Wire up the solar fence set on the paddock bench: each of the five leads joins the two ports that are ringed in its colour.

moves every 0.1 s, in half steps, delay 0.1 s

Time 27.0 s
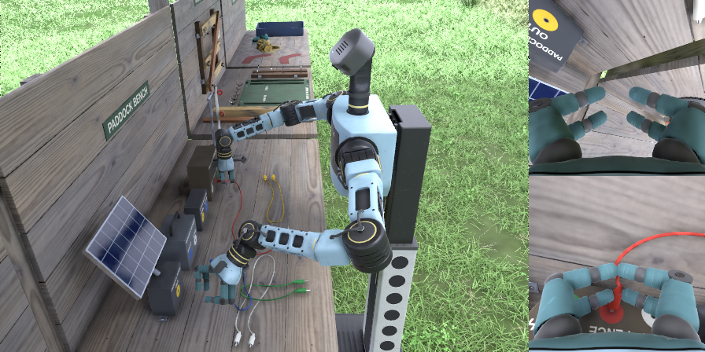C530 R452739658499600500517501401000t519494608i519507607m481512607r481489606e526664670 L454710459435571472563529428025t519521609i519479609m481479609r481521609e553651435

R483498500
R483500500
R481498500
R480498502
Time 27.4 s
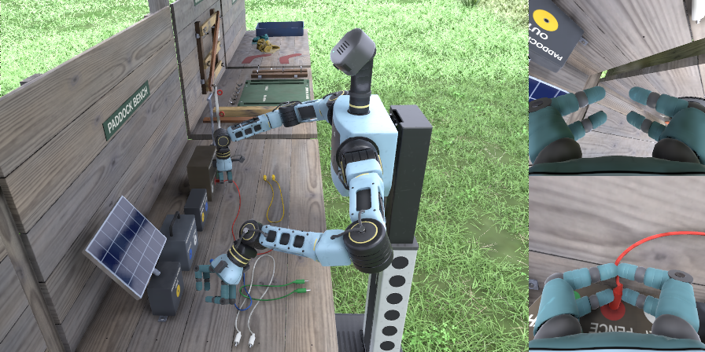C530 R450739658499600501517501401000t519494608i519507607m481512607r481489606e524664668 L455710459435571472562529428025t519521609i519479609m481479609r481521609e553651435

R483498500
hold
hold
hold
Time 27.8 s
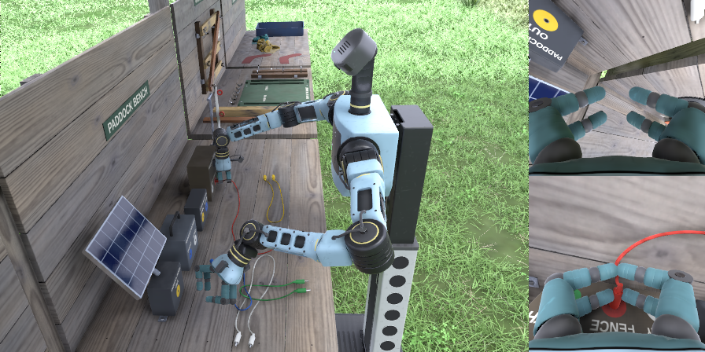C530 R449739658498600501517501401000t519494608i519507607m481512607r481490607e523665666 L455710458435571472562529428025t519521609i519479609m481479609r481521609e553651435

R498500499
R505500498
R507500498
hold
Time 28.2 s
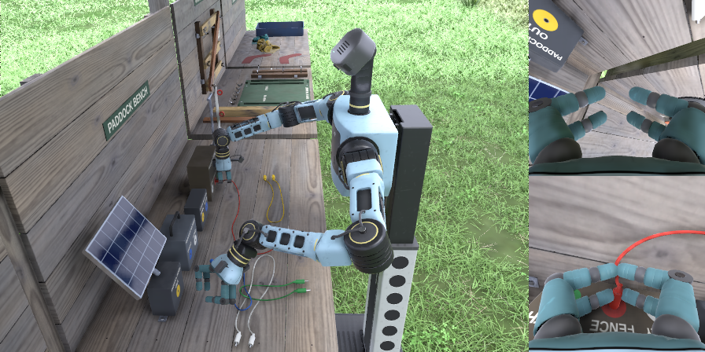C530 R449739658498600501517501401000t519494608i519507607m481512607r481489607e523664667 L455710459435571472563529428025t519521609i519479609m481479609r481521609e553651435

hold
hold
Ri500479477
Rt500509491i500485485m500483486r500515487
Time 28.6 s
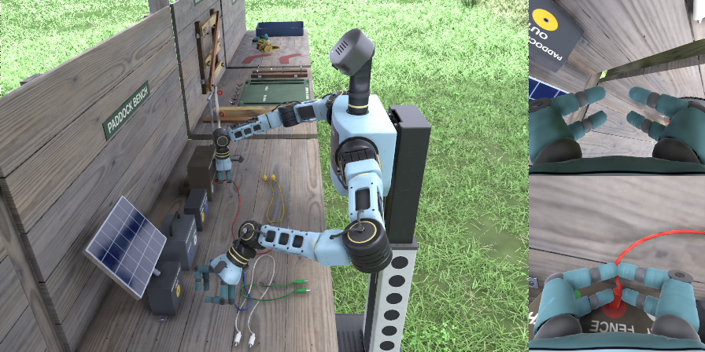C530 R449739658498600500517501401000t519494608i519507607m481512607r481489607e524664668 L454710459435571472563529428025t519521609i519479609m481479609r481521609e553651435

R501500498t500496498i500500496m500496496r500502497
Rt500486501i500512501m500507501r500491502
Rt500485502i500514502m500509502r500490502
Rt500486503i500515503m500509502r500490503
R502498501t500495501i500507501m500505501r500495501
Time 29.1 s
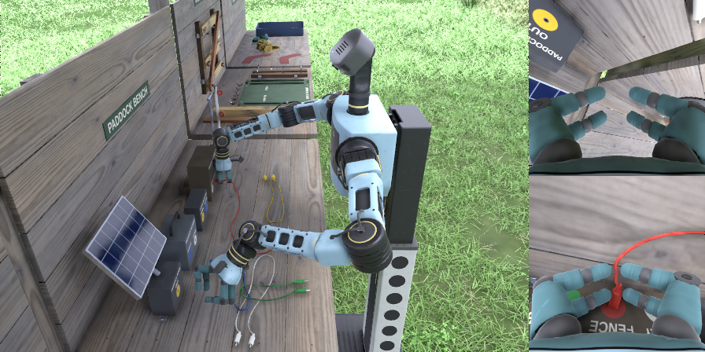C530 R449739658499600500517501401015t518483608i519515608m481517608r481483608e524664667 L454710459435571472563529428025t519521609i519479609m481479609r481521609e553651435

Ri500502501r500498501
Rt500502500i500499500m500499500
Rm500499500
hold
hold
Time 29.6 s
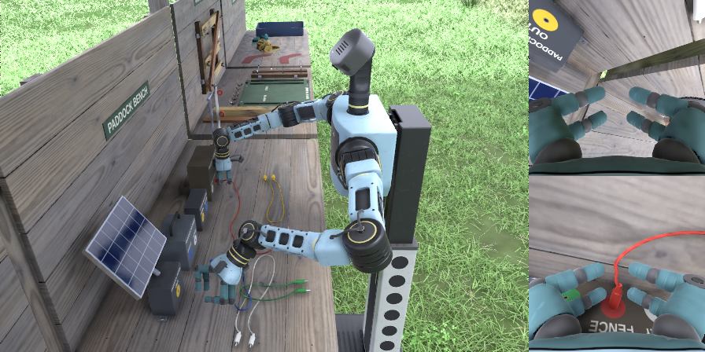C530 R449739658499600500517501401025t518480609i519521609m481520609r481479609e524664668 L454710459435571472563529428025t519521609i519479609m481479609r481521609e553651435

Rr500501500
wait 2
R524474498
R546448497501500503500
R565430497505506517500
R572430494508514532500
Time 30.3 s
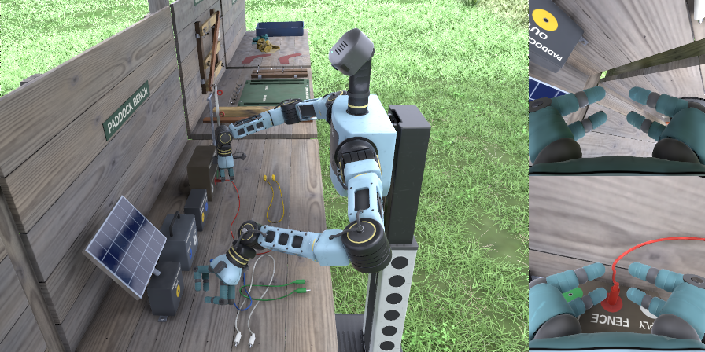C530 R453734657497600501517502401025t518480609i519521609m481520609r481479609e527663671 L454711459435571472563529428025t519521609i519479609m481479609r481521609e553651435

R567444479510526550500
R555458460509534565500
R547472438502540573500
R544480418492542571500
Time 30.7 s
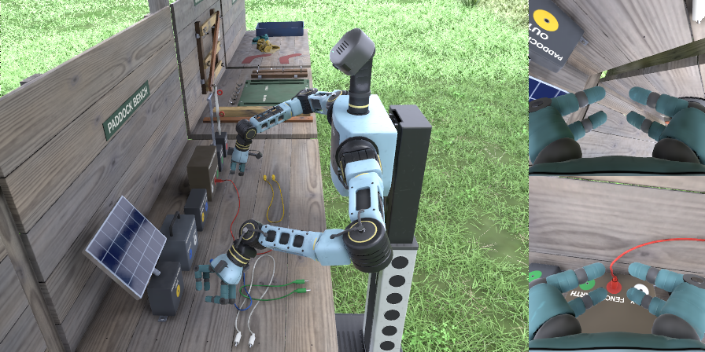C530 R463725654468594511499511401025t518480609i519521609m481520609r481479609e544656683 L455710459435571472563529428025t519521609i519479609m481479609r481521609e553651435

R546488402473548558500
R550496390457552542500
R550504390448556515500e486524491
R550510390443558493500
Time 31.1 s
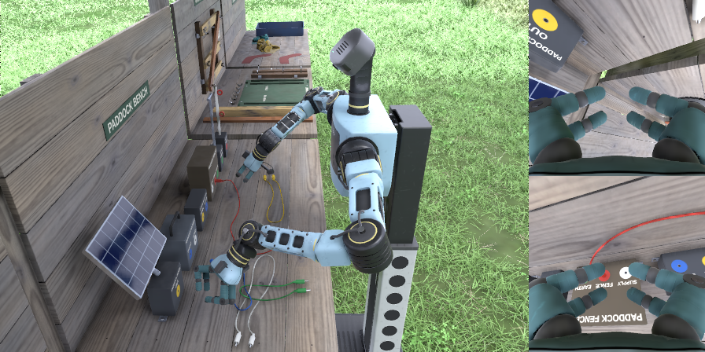C530 R470723637442581511469491405025t518480609i519521609m481520609r481479609e552657685 L454710458435571472563529428025t519521609i519479609m481479609r481521609e553651435

R548512394442562477500
R548512394444564472500
R546510395447566470500
R546510395451570472500
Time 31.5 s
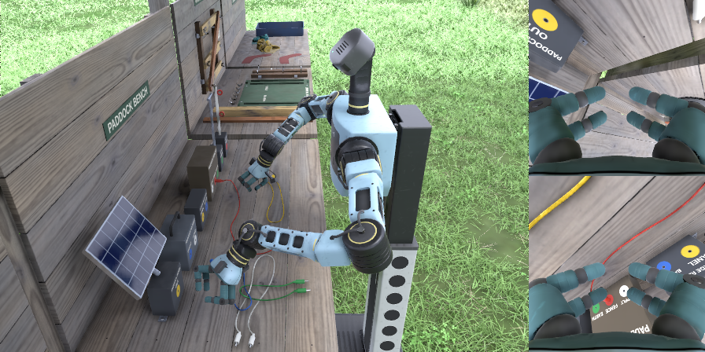C530 R479725618454589502435468431025t518480609i519521609m481520609r481479609e546663681 L454710458435571472563529428025t519521609i519479609m481479609r481521609e553651435

R546510395456572474500
R546508393460576475500
R548508390462576476500
R549508386463578478500
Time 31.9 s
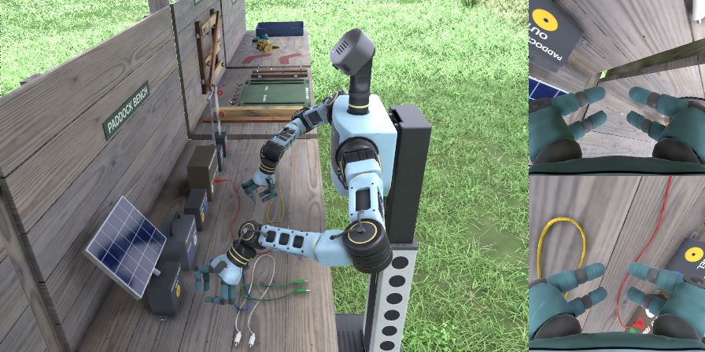C530 R487727599468595495409468474025t518480609i519521609m481520609r481479609e539674673 L454710458435571472563529428025t519521609i519479609m481479609r481521609e553651435

R551510380468576476500
R555514382476572472500e473570397
R550522395496560463500
R543528414512546453500
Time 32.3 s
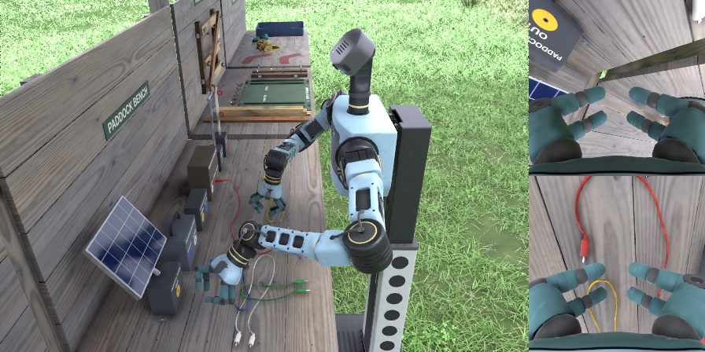C530 R495729579479597490404482522025t518480609i519521609m481520609r481479609e534687657 L454710458435571472563529428025t519521609i519479609m481479609r481521609e553651435

R537524432516528461500
R531514449511514476500
R521506471
hold
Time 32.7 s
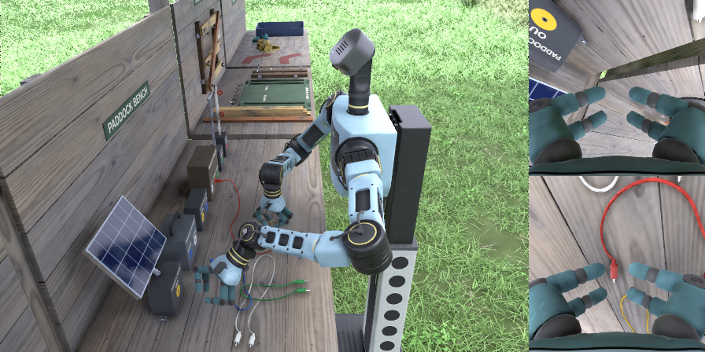C530 R502733567499600500407499537025t518480609i519521609m481520609r481479609e528694639 L454711458435571472563529428025t519521609i519479609m481479609r481521609e553651435

R504500499500500500500
hold
hold
R502522501500494500500t500498500i500502500m500502500r500498500
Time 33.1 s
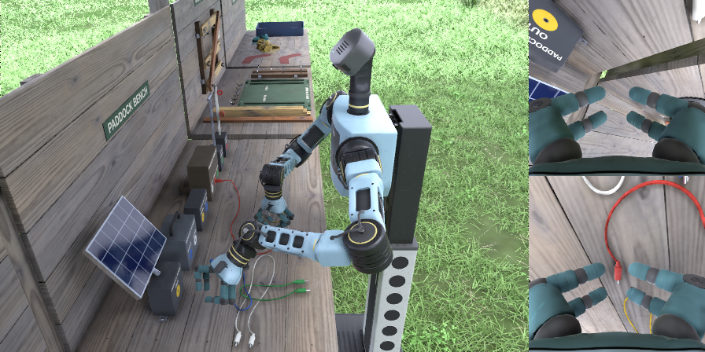C530 R502733566500600500407500537025t518480609i519521609m481520609r481479609e528694637 L454710458435571472563529428025t519521609i519479609m481479609r481521609e553651435

R502546501500488500500
R504566501500484500500
R504568501498484499500
R504558501
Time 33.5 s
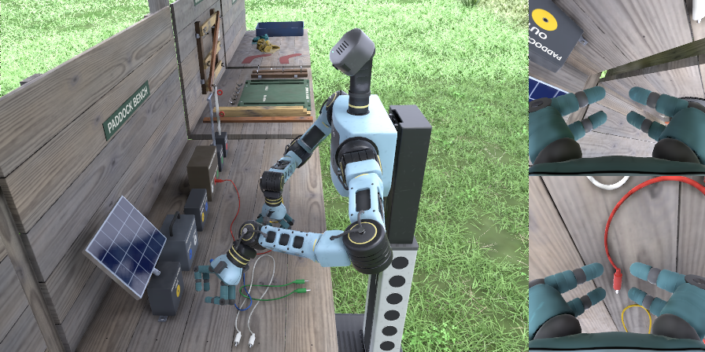C530 R503741566500600500405500531028t518478609i519522609m481522609r481478609e529695637 L454710458435571472563529428025t519521609i519479609m481479609r481521609e553651435

R501544503
R501526503499498502500
hold
hold
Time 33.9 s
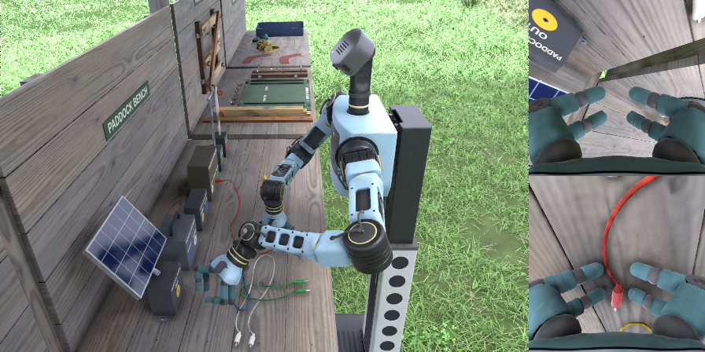C530 R502748566500600500404500528028t518478609i519522609m481522609r481478609e531696637 L454710458435571472563529428025t519521609i519479609m481479609r481521609e553651435

hold
hold
Rt500505500i500495500m500495500r500505500
hold
hold
